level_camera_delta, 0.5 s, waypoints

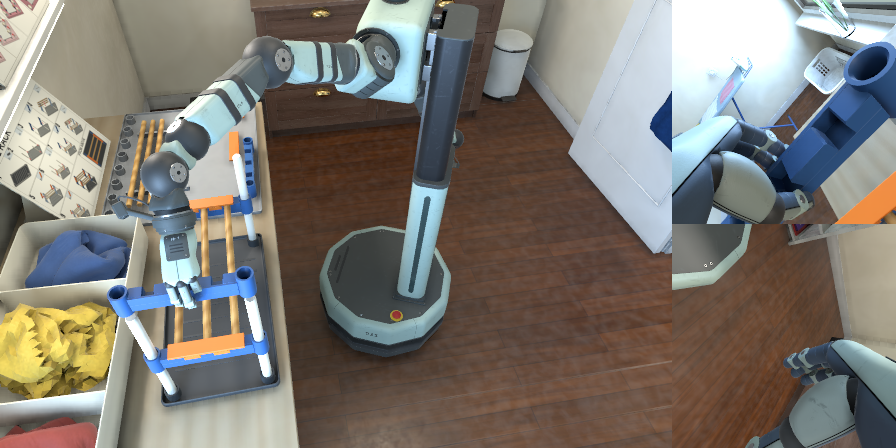R 374 1296 1516, 28 84 47, -96 25 13, 81, tips 13 -10 103, 18 89 104, 3 90 105, -11 90 102. L -250 684 468, 2 100 -3, -22 3 97, 18, tips 11 -20 104, 19 -50 105, 3 -51 105, -8 -36 47. Base. Camera 1854, 0 74 67, 100 0 0

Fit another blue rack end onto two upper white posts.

R500500500499500500500 L501539499500500500484t504467487i498512496m501514493r500501501 B500500500
